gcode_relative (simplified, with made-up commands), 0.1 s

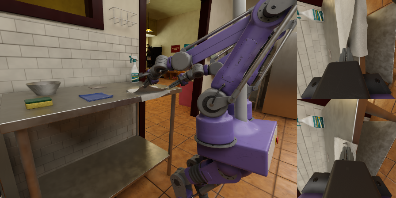R 341 -73 933, 85 0 -53, -53 0 -85, 2. L 356 177 961, 79 -27 -55, -57 0 -82, 2. Camera -283 774 1102, 69 -68 -25, -70 -71 2

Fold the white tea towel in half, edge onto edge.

T1 G91 G1 X-1.0 Y0.2 Z0.0 A0.0 B0.0 C0.0 S4.8
T2 G91 G1 X-1.0 Y0.1 Z-3.0 A0.0 B0.0 C0.0 S0.0
